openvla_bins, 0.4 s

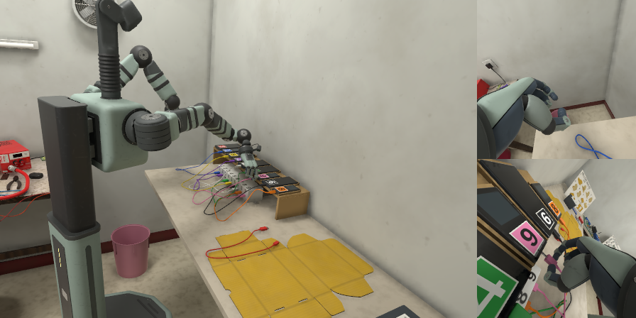R 52 93 1367, -10 97 24, 36 25 -90, 2, tips 16 28 91, 19 47 92, 6 38 53, -8 36 47. L -328 -135 1632, 26 72 65, 74 27 -61, 11, tips 15 -23 90, 15 -56 92, 5 -37 62, -9 -34 55. Base. Camera 647, 8 -94 -33

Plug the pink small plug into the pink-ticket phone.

128 127 130 128 128 128 0 129 129 128 128 128 128 128 128 128 128 128 128 128 128 128 128 128 128 36 128 128 128 128 128 128 128 128 128 128 128 128 128 128 128
